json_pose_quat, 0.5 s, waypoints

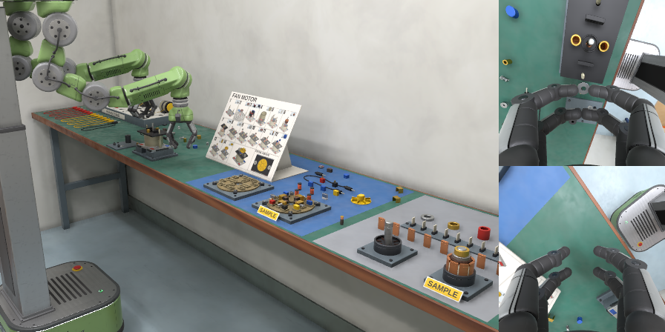R 444 -360 108, -1 0 -100, -78 62 1, 34, tips 19 -25 147, 18 25 147, -18 25 147, -18 -25 147. L 467 -5 148, -1 0 -100, -99 -17 1, 12, tips 18 15 131, 18 -12 130, -18 -7 129, -18 7 128. Base. Camera -586 -2053 641, 60 74 -30, 78 -63 -2
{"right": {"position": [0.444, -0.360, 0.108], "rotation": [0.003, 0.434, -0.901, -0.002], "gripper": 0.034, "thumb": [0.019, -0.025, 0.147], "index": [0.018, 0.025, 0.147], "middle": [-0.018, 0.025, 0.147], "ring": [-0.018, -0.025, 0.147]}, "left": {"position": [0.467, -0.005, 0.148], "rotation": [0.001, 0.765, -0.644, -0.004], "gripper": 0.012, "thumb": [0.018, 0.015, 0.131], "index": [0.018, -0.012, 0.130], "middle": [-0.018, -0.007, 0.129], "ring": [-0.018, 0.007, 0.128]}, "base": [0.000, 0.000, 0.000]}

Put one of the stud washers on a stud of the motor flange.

{"right": {"position": [0.444, -0.359, 0.108], "index": [0.018, 0.026, 0.147]}, "left": {"position": [0.467, -0.007, 0.144], "rotation": [0.001, 0.765, -0.644, -0.001], "gripper": 0.000, "thumb": [0.018, 0.012, 0.128], "index": [0.018, -0.008, 0.128], "middle": [-0.018, -0.006, 0.128], "ring": [-0.018, 0.006, 0.128]}}
